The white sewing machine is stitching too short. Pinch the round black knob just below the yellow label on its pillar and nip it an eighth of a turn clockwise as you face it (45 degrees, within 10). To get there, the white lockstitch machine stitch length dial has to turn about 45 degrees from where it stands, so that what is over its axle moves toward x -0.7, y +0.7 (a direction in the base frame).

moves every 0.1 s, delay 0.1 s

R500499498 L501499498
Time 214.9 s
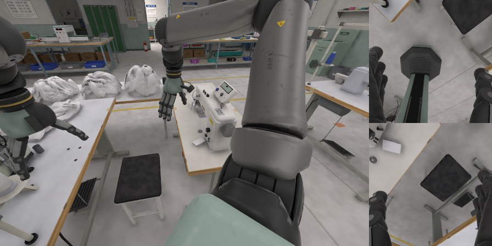C536 R491581386501600499443500418126t500425645i523574647m500574647r477574647e550495339 L410573317500600501556499583126t500576645i523426647m500426647r477426647e429501241

Ri500503499r500503499
Ri500511495r500511495
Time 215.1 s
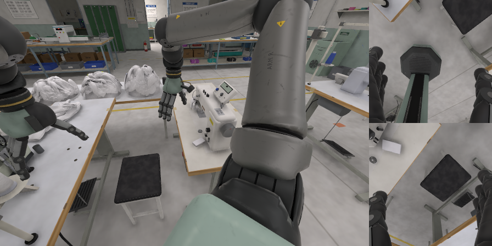C536 R491582386501600499443500418126t500425645i523574647m500574647r477574647e550495339 L410572317500600501556500583126t500576645i523426647m500426647r477426647e429501241

Ri500517491r500517491 L500500498
Ri500521487r500521487
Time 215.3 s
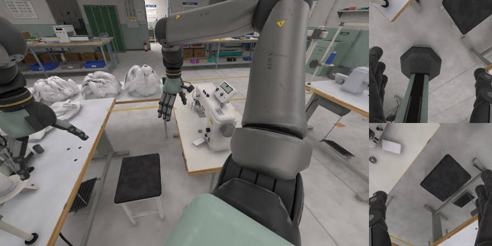C536 R491582386501600499443500418126t500425645i523580644m500574647r477580644e550495339 L410572317500600500556500583126t500576645i523426647m500426647r477426647e429501241

Ri500517489r500517489
Ri500511492r500511492
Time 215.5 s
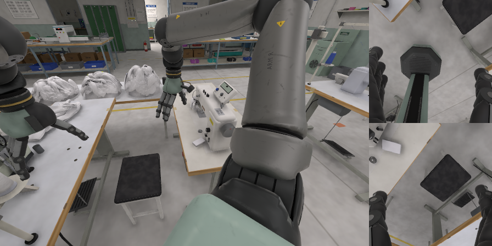C536 R491582386501600499443500418126t500425645i523592637m500574647r477592637e550495339 L410573317500600500557500583126t500576645i523426647m500426647r477426647e429501241

Ri500507494r500507494
Ri500504496r500504496
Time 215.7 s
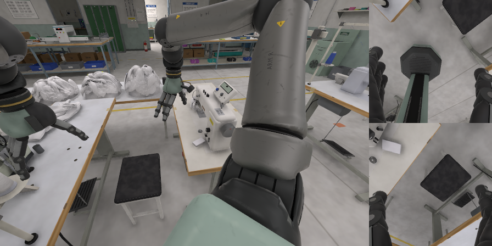C536 R491582386501600499443500418126t500424645i523599632m500574647r477599632e550495339 L410573317500600500557500583126t500576645i523426647m500426647r477426647e429501241

hold
R502500500501499499500t500504500m500496500
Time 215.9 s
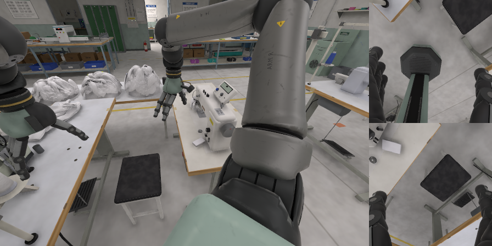C536 R491582386501600499443500418126t500424645i523601630m500574647r477601630e550495339 L410573317500600500557500582126t500576645i523426647m500426647r477426647e429501241

R505502502501498497500t500507500m500493500
R509507504501495495500t500510500m500490500
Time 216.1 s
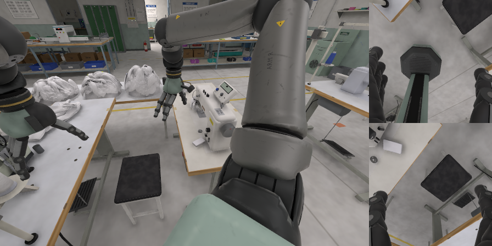C536 R491582386502600500444501417126t500426645i523602629m500571647r477602629e549495339 L410573317500600500557500582126t500576645i523426647m500426647r477426647e429501241

R513512508501493492500t500511500m500490500
R516515510501491489500t500509500m500490500
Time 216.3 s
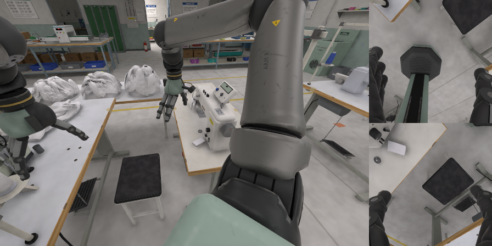C536 R493584388506600500448503415114t500433645i523602629m500565647r477602629e548494339 L410573317500600500557500582126t500576645i523426647m500426647r477426647e429501241

R517516511500490488500t500508499m500490499
R517517512500490488500t500506499m500489499
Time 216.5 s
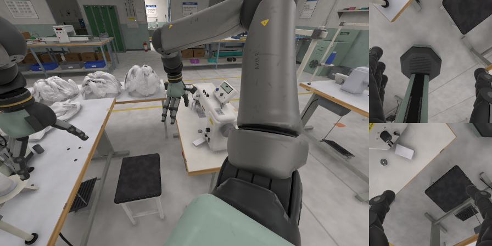C536 R497588391515599501455508411103t500438646i523602629m500559647r477602629e543494340 L410573317500600500557500582126t500576645i523426647m500426647r477426647e429501241

R518517512500490488500t500506500m500489500
R518517511500490488500t500507500m500489500e479511512
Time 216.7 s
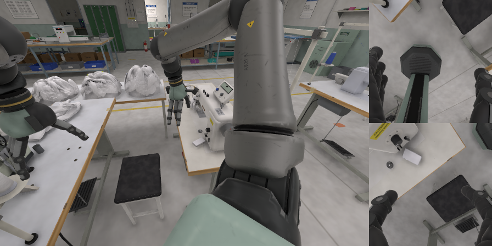C536 R501592394523597502462511408092t500442645i523602629m500552646r477602629e537494341 L410573317500600500557500582126t500576645i523426647m500426647r477426647e430501241

R518517510499489488500t500508500m500489500e481514513
R518518510498489489500t500509500m500495500e478512510
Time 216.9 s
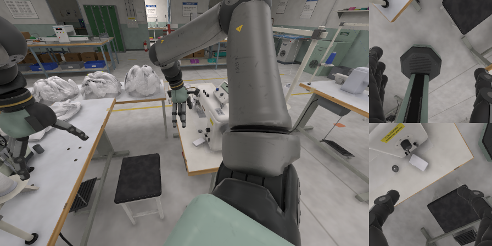C536 R505596396531595504471513405083t500445645i523602629m500545646r477602629e533496343 L410573317500600501557500583126t500576645i523426647m500426647r477426647e430501241

R518517511498490489500t500509500m500495500
R517517510498490489500t500509500
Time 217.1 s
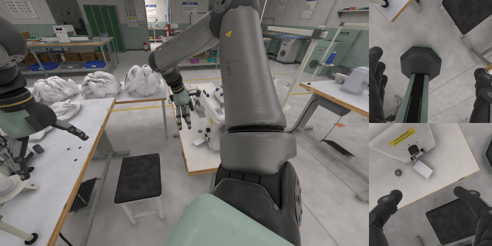C536 R509600399539592505480513403074t500450645i523602629m500542646r477602629e529498345 L410573317500600500557500582126t500576645i523426647m500426647r477426647e429501241

R518518509497490488500t500509500
R518518508496490489500t500506500i500499501m500485498r500499501e481520512
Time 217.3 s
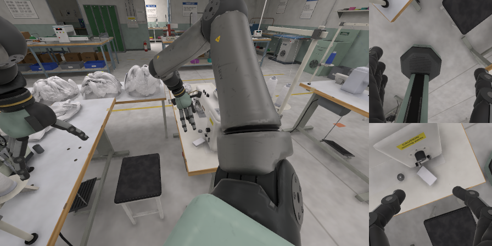C536 R513604401546588506488513402068t500454645i523602629m500540646r477602629e524500346 L410573317500600501557500582126t500576645i523426647m500426647r477426647e429501241

R517518508496490489500t500497499i500501500m500499500r500501500e485522513
R517518507496490489500t500499500
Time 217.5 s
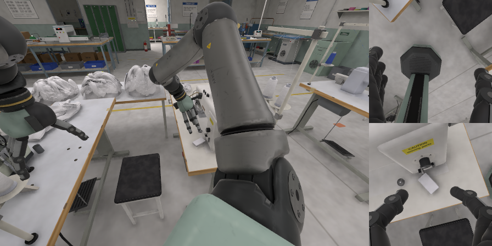C536 R517608404553585507497510401058t500458645i523602629m500533646r477602629e520504348 L410573317500600501556499583126t500576645i523426647m500426647r477426647e430501241

R516518506495490490500t500502500m500507501
R515517504495490490500i500499501r500499501
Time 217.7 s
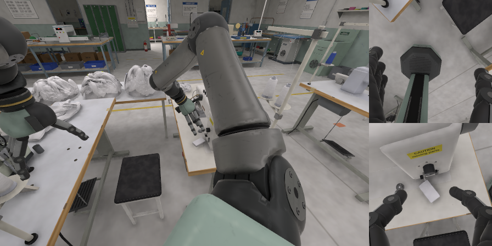C536 R521612405559580508505506400063t500456645i523604628m500537646r477604628e516508350 L410573317500600500557500582126t500576645i523426647m500426647r477426647e429501241

R512514503495492491500
R509510501496494494500e491517507
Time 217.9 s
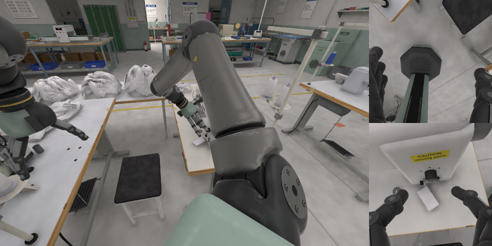C536 R524616406564576509512501401063t500458645i523603629m500539647r477603629e513511352 L410573317500600500557500582126t500576645i523426647m500426647r477426647e429501241

R506506500497496496500e499514507
R504503499499498498500e500509505
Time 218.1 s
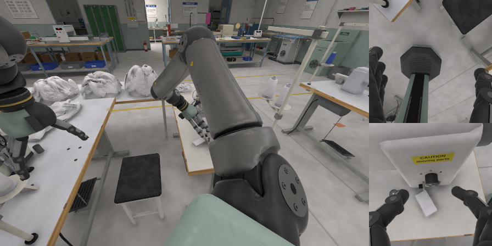C536 R526618407567574509516497401062t500459645i523603629m500539647r477603629e511514353 L410573317500600500557500583126t500576645i523426647m500426647r477426647e430501241

hold
hold
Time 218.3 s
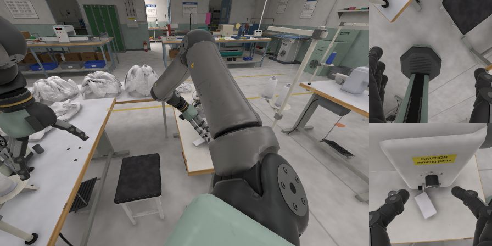C536 R526619407568573509517496402062t500459645i523603629m500539647r477603629e511516354 L410573317500600500557500582126t500576645i523426647m500426647r477426647e429501241

hold
hold
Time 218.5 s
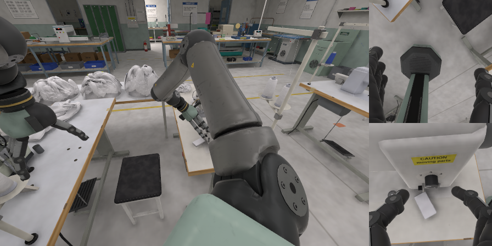C536 R526619407568573509517497402062t500459645i523603629m500539647r477603629e511516354 L410573317500600500557500582126t500576645i523426647m500426647r477426647e429501241

hold
R501498499
R501497498
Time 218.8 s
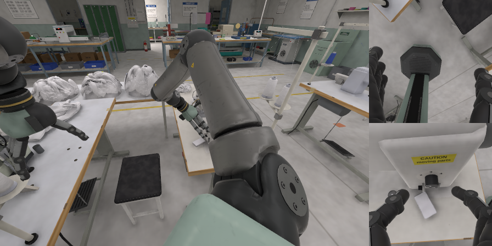C536 R526619407568573509517497402062t500459645i523603629m500539647r477603629e511516354 L410573317500600500557500582126t500576645i523426647m500426647r477426647e429501241

hold
hold
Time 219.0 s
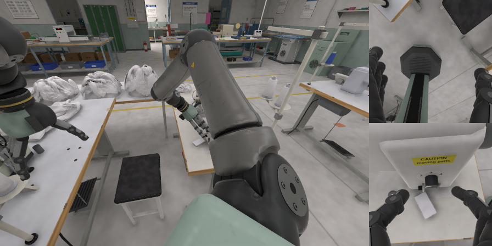C536 R526618407568573509517497402062t500459645i523603629m500539647r477603629e511516354 L410573317500600500557500582126t500576645i523426647m500426647r477426647e429501241

R501500498
R504504498t500504500m500496500
R508509499t500507500m500493500
